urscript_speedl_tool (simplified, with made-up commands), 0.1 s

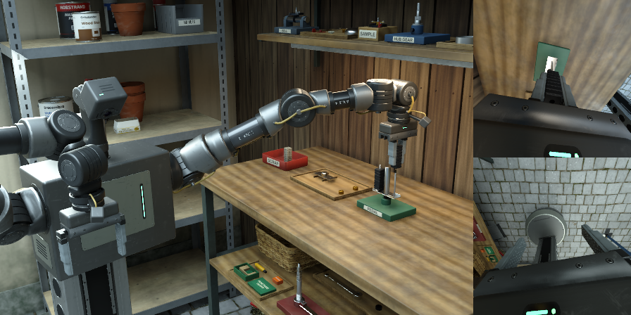R -317 523 973, 0 100 0, -76 0 -65, 110. L 465 500 1484, 0 100 0, -88 0 -48, 22. Base. Camera 679, -1 30 95, 100 4 0

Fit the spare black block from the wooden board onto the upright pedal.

right: speedl(in_tool([0.000, 0.000, 0.000, 0.00, 0.00, 0.00]), a=5)
right: rq_move(0)
left: speedl(in_tool([0.001, -0.001, 0.022, 0.00, 0.00, 0.00]), a=5)
left: rq_move(255)
set_base([0.000, 0.000, 0.00])
